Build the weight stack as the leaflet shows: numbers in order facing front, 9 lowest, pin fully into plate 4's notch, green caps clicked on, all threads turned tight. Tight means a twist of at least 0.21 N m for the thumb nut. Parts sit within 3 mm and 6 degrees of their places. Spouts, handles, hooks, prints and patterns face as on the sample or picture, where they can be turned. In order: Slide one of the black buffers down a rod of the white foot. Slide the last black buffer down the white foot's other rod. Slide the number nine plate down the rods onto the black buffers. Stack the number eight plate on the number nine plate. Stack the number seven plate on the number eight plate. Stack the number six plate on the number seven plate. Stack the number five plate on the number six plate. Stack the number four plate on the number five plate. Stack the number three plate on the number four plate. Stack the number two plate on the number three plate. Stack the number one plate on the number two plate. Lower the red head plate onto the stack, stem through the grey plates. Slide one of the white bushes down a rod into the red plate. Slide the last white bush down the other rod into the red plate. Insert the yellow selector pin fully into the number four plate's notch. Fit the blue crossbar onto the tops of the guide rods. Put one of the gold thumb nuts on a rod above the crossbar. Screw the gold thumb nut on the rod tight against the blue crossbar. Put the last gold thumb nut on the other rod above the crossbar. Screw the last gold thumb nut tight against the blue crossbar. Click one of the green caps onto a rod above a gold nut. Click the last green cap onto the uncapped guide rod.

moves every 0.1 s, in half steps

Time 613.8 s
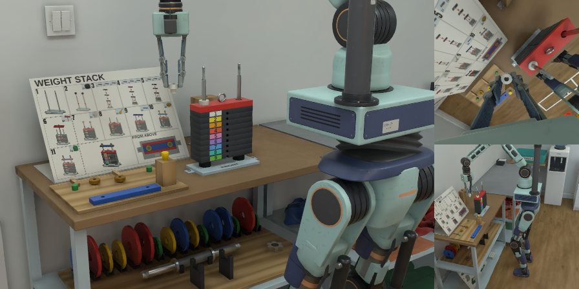C516 R473564638501600500600499501027e546455615

R572438554
R576442549501496499500
R580446545500496500500
R589452543
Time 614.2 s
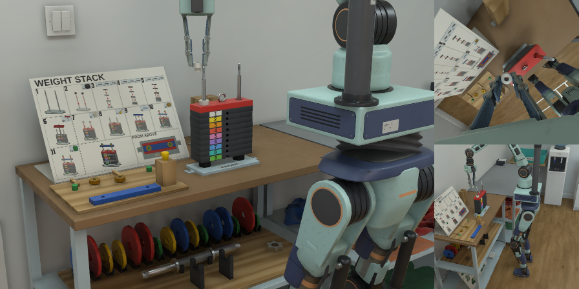C516 R490551649500600501600500504027e561447612

R593458539499498499500
R595464532
R595470529500500500500
R580478521
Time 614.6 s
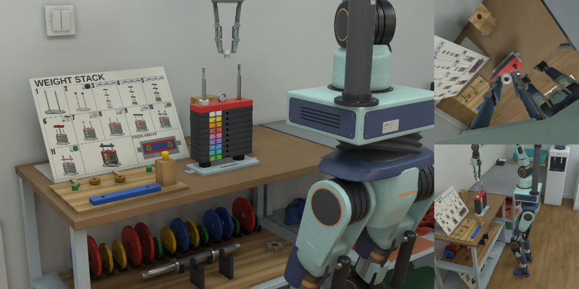C516 R511544655499600501600501505027e572441603

R555488512
R529496508
R513498505499500499500
R504498502
